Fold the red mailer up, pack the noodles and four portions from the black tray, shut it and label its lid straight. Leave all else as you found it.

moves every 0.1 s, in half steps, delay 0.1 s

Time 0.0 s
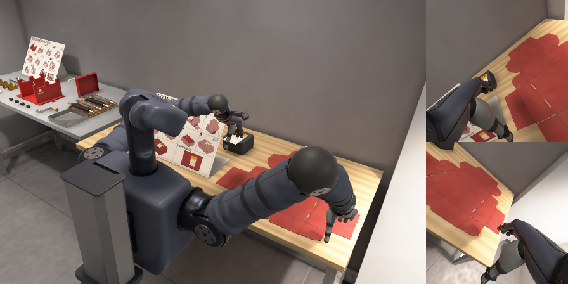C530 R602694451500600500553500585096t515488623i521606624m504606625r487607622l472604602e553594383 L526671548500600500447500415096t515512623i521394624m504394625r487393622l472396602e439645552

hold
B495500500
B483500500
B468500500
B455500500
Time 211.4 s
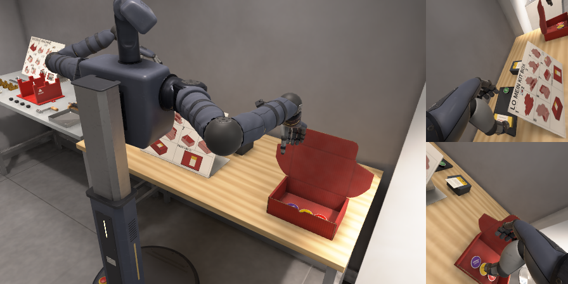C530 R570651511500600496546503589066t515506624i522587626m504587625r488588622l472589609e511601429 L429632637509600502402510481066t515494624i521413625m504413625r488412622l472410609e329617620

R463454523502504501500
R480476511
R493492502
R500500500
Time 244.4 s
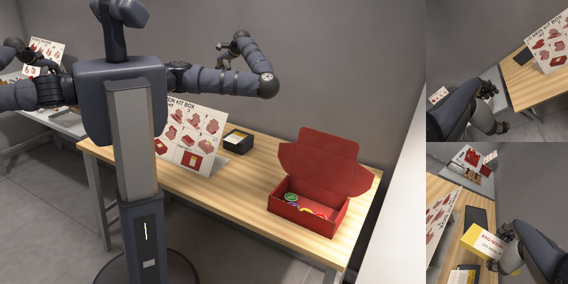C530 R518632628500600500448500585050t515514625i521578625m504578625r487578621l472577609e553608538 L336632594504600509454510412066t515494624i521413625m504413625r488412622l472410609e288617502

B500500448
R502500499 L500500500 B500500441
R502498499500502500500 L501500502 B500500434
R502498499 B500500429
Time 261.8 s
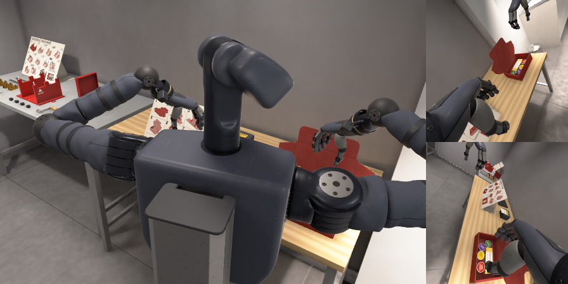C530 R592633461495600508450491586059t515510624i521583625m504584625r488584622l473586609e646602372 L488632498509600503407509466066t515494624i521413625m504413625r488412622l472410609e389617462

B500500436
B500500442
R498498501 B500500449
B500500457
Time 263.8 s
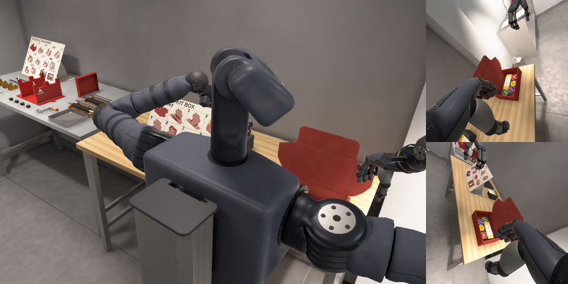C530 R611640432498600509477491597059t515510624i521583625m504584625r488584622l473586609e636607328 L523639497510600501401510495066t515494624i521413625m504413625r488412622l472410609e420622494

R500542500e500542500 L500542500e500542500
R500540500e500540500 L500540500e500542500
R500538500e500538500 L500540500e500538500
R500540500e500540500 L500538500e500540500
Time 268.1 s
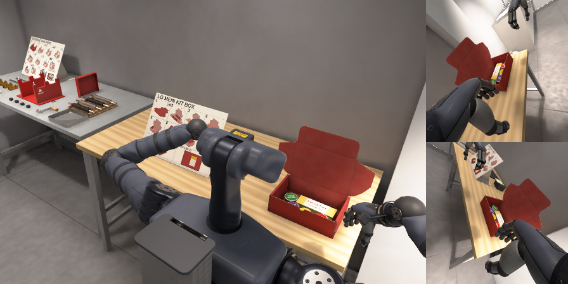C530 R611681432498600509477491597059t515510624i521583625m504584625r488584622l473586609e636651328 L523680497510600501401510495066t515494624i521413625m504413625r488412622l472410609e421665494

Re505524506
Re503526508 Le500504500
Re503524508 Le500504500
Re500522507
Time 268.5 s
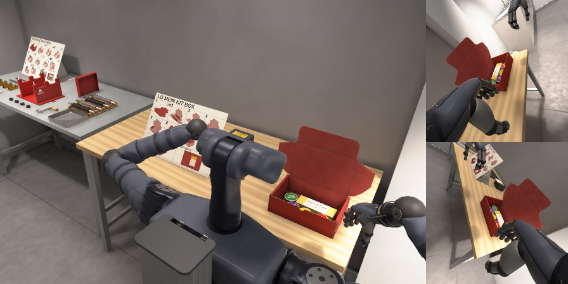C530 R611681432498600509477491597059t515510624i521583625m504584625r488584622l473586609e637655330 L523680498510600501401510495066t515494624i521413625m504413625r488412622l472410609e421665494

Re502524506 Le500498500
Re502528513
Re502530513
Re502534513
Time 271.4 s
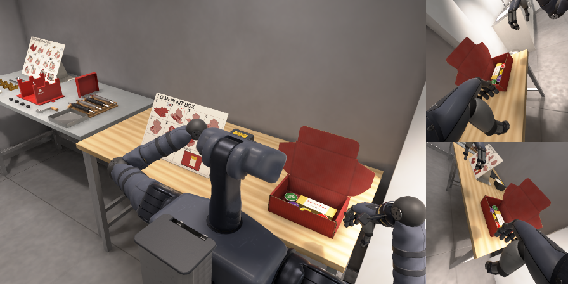C530 R611681432498600509477491597059t515510624i521583625m504584625r488584622l473586609e626705372 L523680498510600501401510495066t515494624i521413625m504413625r488412622l472410609e425674495

R500500500 Le546562505
Le548556504
hold
hold
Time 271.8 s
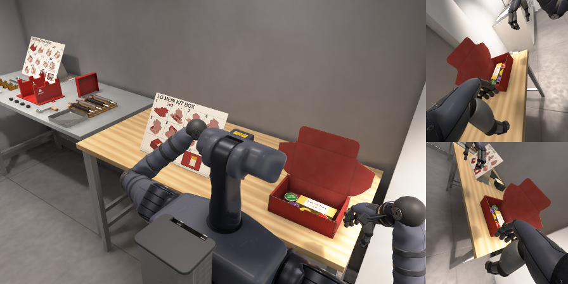C530 R611681432498600509477491597059t515510624i521583625m504584625r488584622l473586609e626706371 L523680497510599500401510495066t515494624i521413625m504413625r488412622l472410609e434686496

hold
R505482524506510501500t500495500i500506500m500505500r500506500l500503500e516478495
R514464552512518499500t500488500i500512500m500512500r500512500l500509498e531456491
R520452570516524498500e540440493
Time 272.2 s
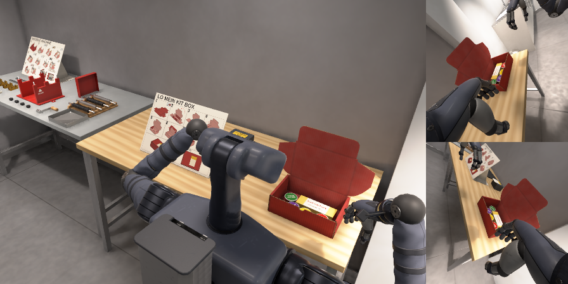C530 R612678436498599511482489598065t515507624i521587626m504587626r488588622l473589609e627704371 L523680497510600501401510495066t515494624i521413625m504413625r488412622l472410609e435687497

R519446578519530498500l499507497e540432497
R521442582522532499500e529440518
R523442583522530499500e512458546
R521442584522530499500
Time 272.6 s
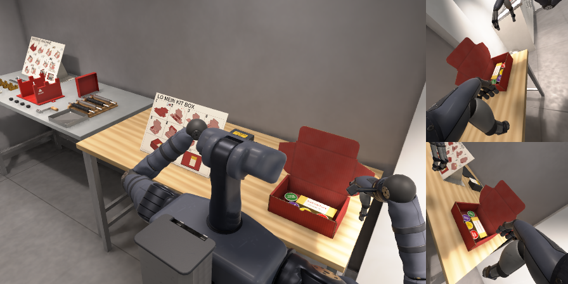C530 R617667453503597524502476597083t515498624i521595625m504596625r488596622l473594607e635690372 L523680497510600501401510495066t515494624i521413625m504413625r488412622l472410609e435687497

R520442586522532499500
R519446588519530498500
R516452591517528500500
R512458596514526499500
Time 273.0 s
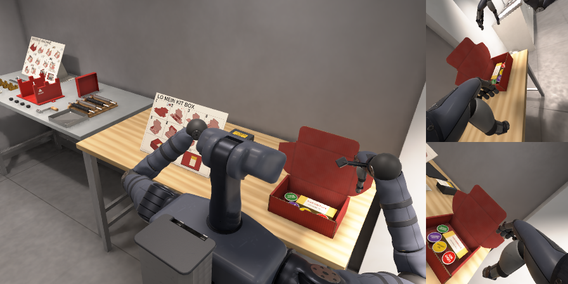C530 R622655472510593535523464590083t515498624i521595625m504596625r488596622l473594607e634683387 L523680497510600501401510495066t515494624i521413625m504413625r488412622l472410609e435687497

R509466601510524497500
R506472604508522497500
R503478603506518498500
R501480604503518498500
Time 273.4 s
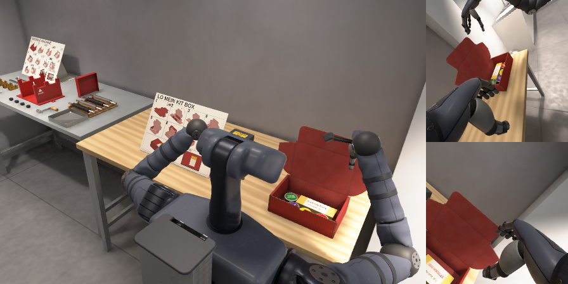C530 R624648494517591538537458583083t515498624i521595625m504596625r488596622l473594607e628675403 L523680498510600501401510495066t515494624i521413625m504413625r488412622l472410609e435687497

R502482606503518498500
R501490604503518498500
R501508597502516499500
R500544570502510499500
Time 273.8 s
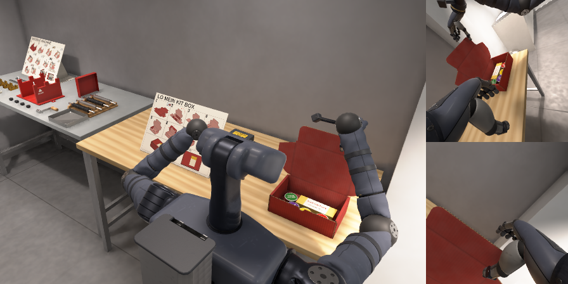C530 R624646516522590536547457577083t515498624i521595625m504596625r488596622l473594607e619666418 L523680498510600501401510495066t515494624i521413625m504413625r488412622l472410609e435687497

R501576537503506498500
R502580513
R502564503
R499540498503500498500
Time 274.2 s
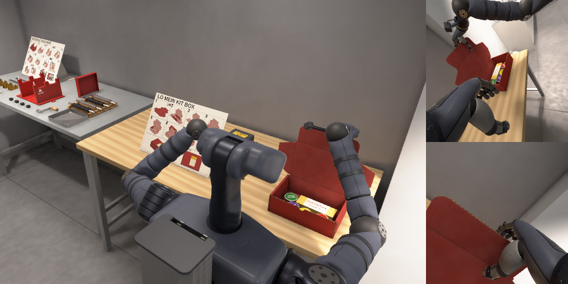C530 R625660523525590536550456575083t515498624i521595625m504596625r488596622l473594607e614671422 L523680498510600501401510495066t515494624i521413625m504413625r488412622l472410609e435687497

R494524495505500496500
R493512490511500494500e513522480
R492508486517500490500e515530474
R492510483520500487500
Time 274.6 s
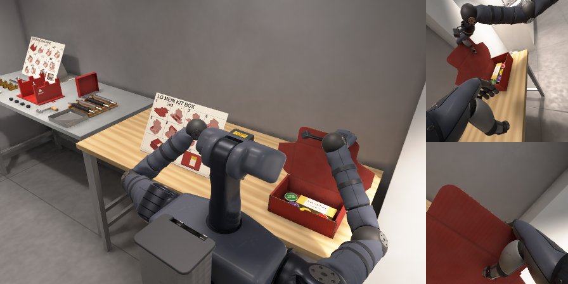C530 R624664522528586542548450572083t515498624i521595625m504596625r488596622l473594607e615677419 L522680497510600501401510495066t515494624i521413625m504413625r488412622l472410609e435687497

R491516484522500486500
R491520484522500486500e498558471
R494526485522500486500
R494532489521502484500
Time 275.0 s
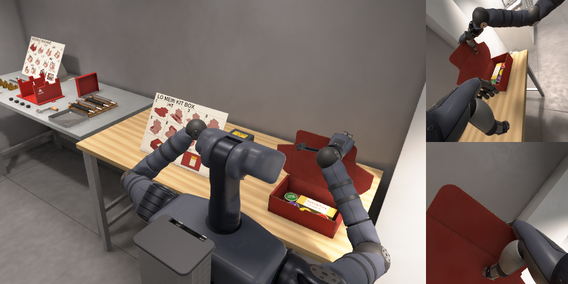C530 R621663518537574556541433562083t515498624i521595625m504596625r488596622l473594607e617686413 L522679497510600501401510495066t515494624i521413625m504413625r488412622l472410609e435687497

R497538492522502486500l500504498
R499544496524500485500
R503550500524500485500l499505498
R504544502524500485500
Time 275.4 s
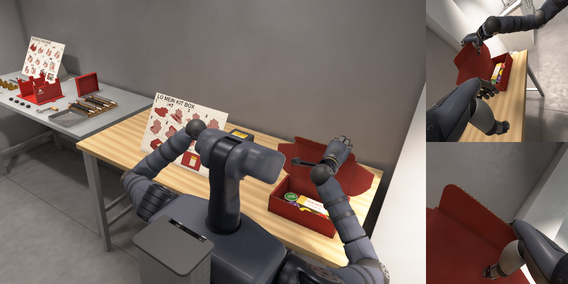C530 R619666516545560567533420550083t515498624i521595625m504596625r488596622l473595607e616696407 L522680497510600501401510495066t515494624i521413625m504413625r488412622l472410609e435687497

R503536500524502485500l499504498
R503532500525502484500
R505532504525500484500
R508534507520500487500l500501499
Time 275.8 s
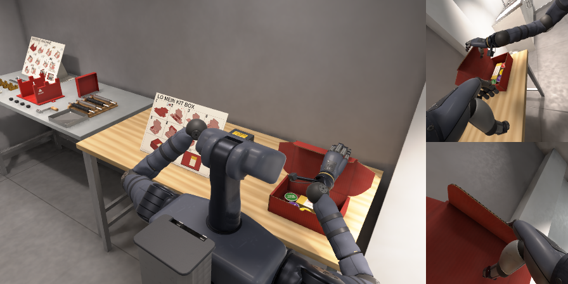C530 R619672516551542575523409535083t515498624i521595625m504596625r488596622l472598606e613706401 L522679497510600501401510495066t515494624i521413625m504413625r488412622l472410609e435687497

R509534508516500491500
R505522506511500494500l499502499
R502508503
R499484496e508490501
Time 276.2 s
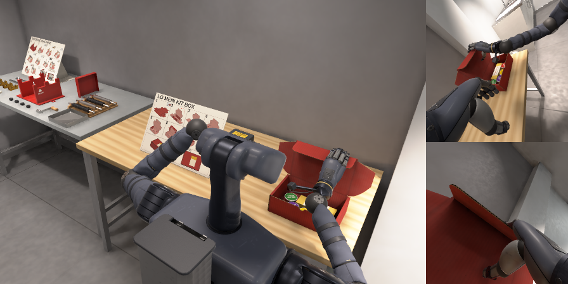C530 R620676517553531579517405526084t515498624i521597625m504596625r488596622l472597606e609711398 L522680497510600501401510495066t515494624i521413625m504413625r488412622l472410609e435687497

R496458491
R491432482
R487426470l499502499
R481440449e523486488
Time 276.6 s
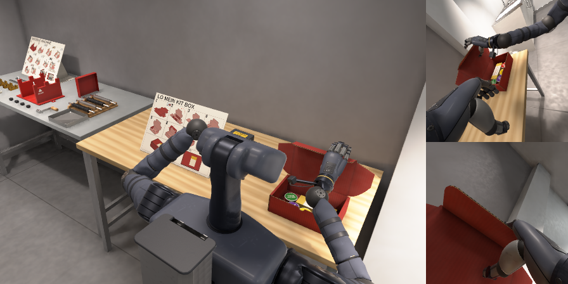C530 R618665514553531579517405526083t515498624i521596625m504596625r488596622l472597606e611709399 L523680498510600501401510495066t515494624i521413625m504413625r488412622l472410609e435687497

R479464428l500501500e525500466
R477480420e519508456
R479486423
R482490436l500499500
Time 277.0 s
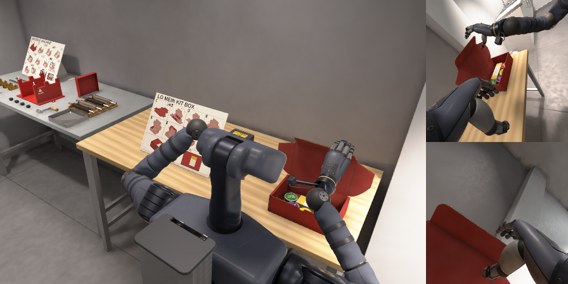C530 R614658499553531579517405526083t515498624i521596625m504596625r488596622l472597606e616708393 L523680497510600501401510495066t515494624i521413625m504413625r488412622l472410609e435687497

R487494452l500499500
R494496475
hold
hold
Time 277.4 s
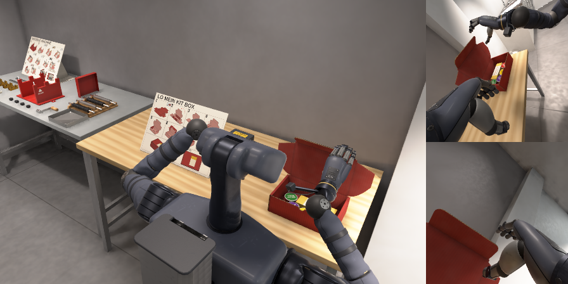C530 R611657490553531579517405525083t515498624i521596625m504596625r488596622l472596606e617709387 L523680497510600501401510495066t515494624i521413625m504413625r488412622l472410609e435687497

hold
R519504486495492514500t500505500i500496500m500496500r500496500l500487503 L513498518490492493500t500495500i500504500m500504500r500504500l500506501
R540508473492486526500t500513500i500488500m500488500r500489500l500479503e535482453 L528498537479484488500t500487500i500512500m500512500r500512500l500514501e520522500
R546510468491482532500i500488500m500488500r500489500l500481502e542476443 L534498545474482485500i500512500m500512500l500513500
R546510468493482533500t500512500i500488500m500488500r500489500l500486500e538474441 L533496543474482485500t500489500i500512500m500512500r500512500l500510500
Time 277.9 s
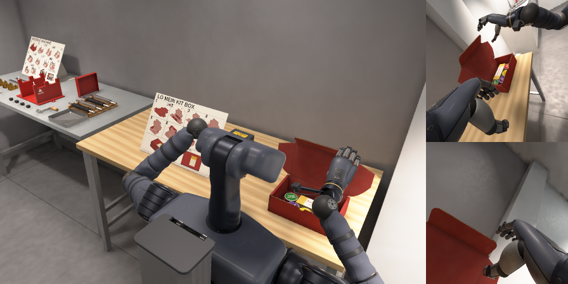C530 R615658487545538581525408530073t515503624i521591625m504591625r488591622l472584609e621708383 L525679501514599494402513488056t515489624i521418625m504417625r488417622l472417610e437689497

R543510467491482532500t500511500i500488500m500488500r500488500l500494500 L531496544474482485500t500491500l500504500
R543510467491482532500t500511500i500488500m500488500r500488500l500496500 L531496544474480485500t500492500i500505500m500505500r500506500l500505500
R544510469491482532500t500510500i500489500m500488500r500488500 L533498543475480484500t500498500i500504500m500504500r500505500
R545510471491482534500t500509500i500495500m500494500r500494500 L533498543476482485500i500501500m500501500
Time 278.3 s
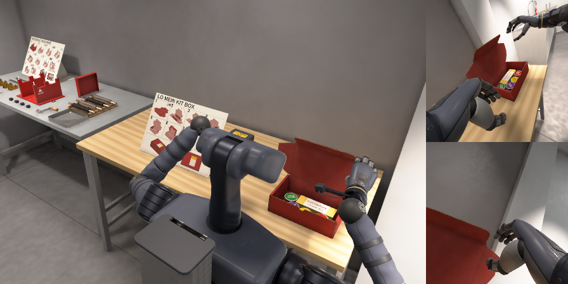C530 R624661481523552582541418540042t515518624i521574625m504575626r488576622l472571609e629702369 L533678510527593476406520471032t515476624i521430625m504429625r488429622l472427609e442693497

R545510471491482534500t500503500i500496500m500496500r500496500 L531500544475482486500t500496499i500503499m500502499
R544512472491482532500i500499500m500499500 L530498543474480485500t500498500i500501500m500501500
R542514476491482532500t500504499i500496499m500497499 L530498543475480484500t500494499i500503500m500502500
R542512483493484533500t500502500i500499500m500499500 L531498541475480484500t501488497i500507499m500504499
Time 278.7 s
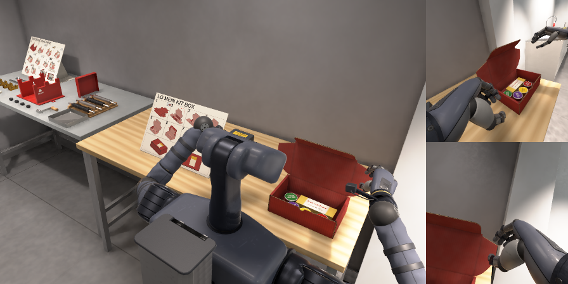C530 R633664475498560580554433551029t515524624i521568625m504568626r488569622l472570609e634693355 L540678519541584464414523454026t515473624i521433625m504432625r488432622l472430609e448697497

R541512491494486535500t500506499i500496499m500498499 L533500543474482485500t500497500i500502500m500501500
R540514500497486535500t500499500i500501500m500501500 L531500544475482486500t500505501i500498500
R537514509497486535500t500499500 L531500541475480486500m500498501
R536516518497488535500 L531500541474480485500
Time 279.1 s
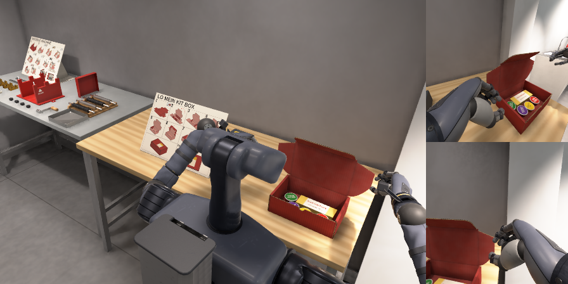C530 R641666472474560576562450560022t515528624i521565625m504566625r488568622l472570609e636685348 L548677528556570455424521439019t515469623i521435625m504434625r488433622l472430609e454700497

R533516527498488537500 L531500541475480484500
R529518535498490537500 L531500541475480484500
R527518539498490537500 L531500541474480485500
R527518542499492536500 L531500541474480485500
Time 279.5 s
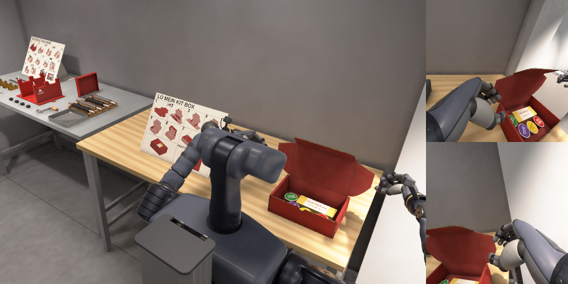C530 R647670478452551571568470567026t515527624i521567625m504567625r488568622l472570609e637686355 L555676537570554452436516425026t515474624i521433625m504433625r488433622l472430609e460702496

R528520544499492536500 L530500540474482485500
R531518544498492537500 L532498539474482485500
R528518544498492537500 L532498539476480485500
R525516539499494531500 L528500534479482488500
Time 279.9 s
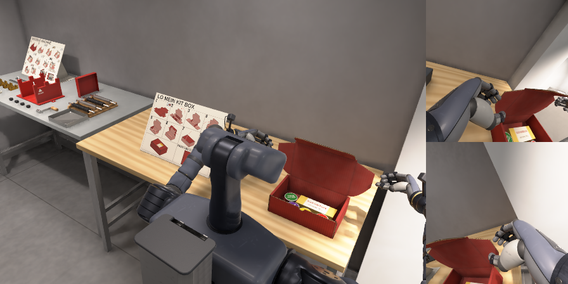C530 R653673487435536567568489572026t515527624i521567625m504567625r488568622l472570609e636689370 L562675546581535454449506414026t515474624i521433625m504433625r488433622l472430609e467704496

R512510523499496518500 L516500518487490492500
hold
R499498498 L499498498
hold
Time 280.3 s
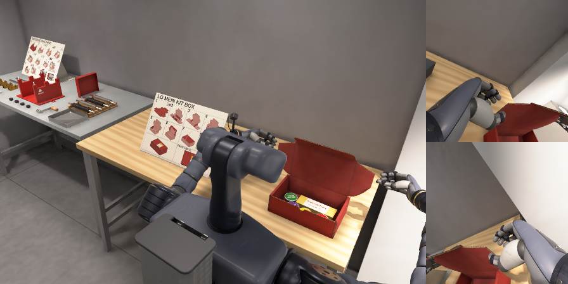C530 R656675492428526564566501575026t515527624i521567625m504567625r488568622l472570609e634689379 L567675551587526457456500410026t515474624i521433625m504433625r488433622l472430609e471705495

R498502501500502500500 L502500499
R487502512 L518502491
R471500522 L533500480
R464498525e498500507 L539498475
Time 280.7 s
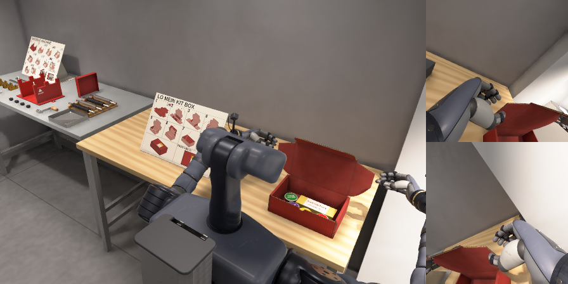C530 R655675493428526565567500574026t515527624i521567625m504567625r488568622l472570609e634689379 L568675550587526457456500410026t515474624i521433625m504433625r488433622l472430609e472705495

R464500525e499498506 L539498475
R465498524 L538500477
R468500521 L533500480500498500500
R481500514 L522500489
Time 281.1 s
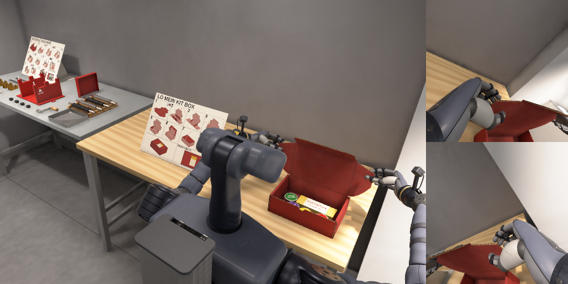C530 R647675499428526565567500574026t515527624i521567625m504567625r488568622l472570609e633689380 L576675545587526457456500410026t515474624i521433625m504433625r488433622l472430609e476706494

R494500505
L500500500
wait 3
Rt500504500i500496500m500496500r500494500l500495500 Lt500496500i500503500m500505500r500506500l500505500
hold
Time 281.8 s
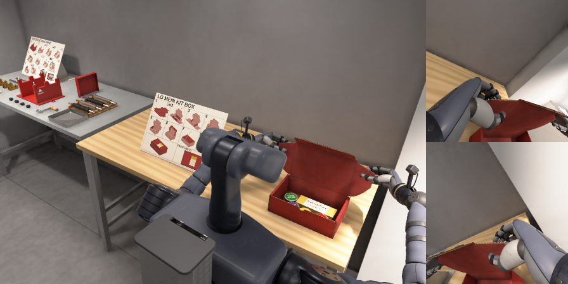C530 R645675500428526565567500574026t515527624i521567625m504567625r488568622l472570609e633690381 L579675544587526458457500410026t515474624i521433625m504433625r488433622l472430609e478706494

Rm500495500r500494500l500495500 Li500504501m500505500r500506500l500505500
Rt500503500i500496500m500495500r500494500l500495500 Lt500497501i500504501m500505500r500506500l500506500
Rt500503500m500495500r500494500l500495500 Lt500497500i500505500m500505500r500506500
Ri500496500m500495500r500494500l500495500 Lt500496500i500507499m500505500r500506500l501506500
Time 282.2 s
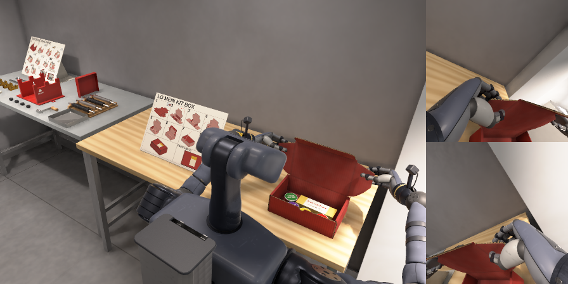C530 R645675500428526565567500574016t515531624i521563625m504562625r488561622l472564609e633690381 L579675544587526458457500410017t515470624i521437626m504439626r488440622l472436609e478706494

Rt499503500i500496500m500495500r500494500l500495500 Lt500495500i500507500m500506500r500506499l501506500
Rt499503500i500496500m500495500r500494500l500495500 Li500505500m500506500r500506499l500506500
Rt500503500i500496500m500495500l500495500 Lt500495500i500506500m500506500r500500499l500505500
Rt500504500i500496500m500495500l500495500 Lt500495500
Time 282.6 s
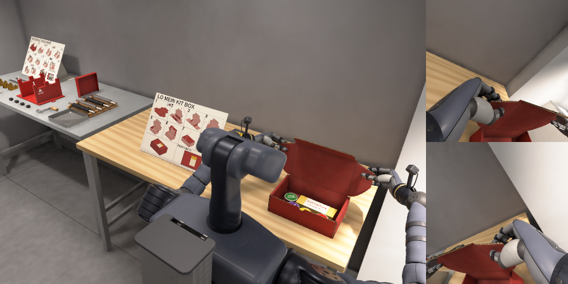C530 R645675500428526565567500574007t515534624i521557625m504555625r487553622l472558609e633690381 L579675544587526458457500410004t515465625i521445626m504446626r487447622l472444609e478706494

Rt500499500i500496500r500499499 Lt501490497i500505498m500502499r500501499l500505500
Ri500495500 Lt502480492i499509495m501505496l501502499
Rt501507498i500498499m500499499r500498499 Lt503473487i499513493m501507495l501503499
Rt502518495i499494497m501496498 Lr501502499l501503499
